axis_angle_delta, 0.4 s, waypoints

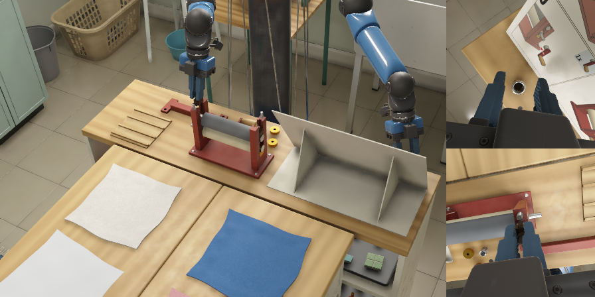R 570 -154 217, 23 -8 -97, -37 -93 -1, 11. L 642 465 61, 41 17 -90, 38 -92 0, 39. Base. Camera 1963 204 1342, -71 -15 -69, -14 99 -7

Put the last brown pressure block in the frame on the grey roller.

right position: -0.1 0.1 -0.1; rotation: -0.70 0.22 -0.68 0.7; gripper: 0.6
left position: 0.0 -0.1 -0.8; rotation: -0.01 0.03 1.00 0.5
base: 0.0 0.0 0.0
